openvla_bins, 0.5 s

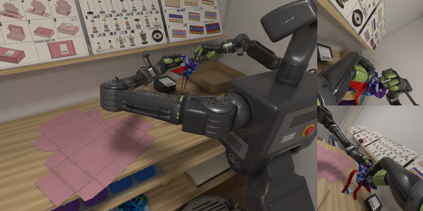R 187 -212 973, -58 63 51, -81 -53 -25, 0, tips 15 42 125, 25 50 126, 6 51 126, -10 37 59, -22 42 51. L 114 -236 986, 98 -18 0, 11 57 -81, 0, tips 16 -41 124, 24 -51 125, 6 -49 123, -13 -55 121, -25 -58 109. Base. Camera 1466, 2 -82 -57

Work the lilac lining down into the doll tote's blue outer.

148 139 126 125 159 136 0 128 128 128 128 128 128 128 128 128 128 128 128 128 128 128 128 128 128 128 128 128 1 128 128 128 128 128 128 128 128 128 128 128 128 128 128 128 128 128 128
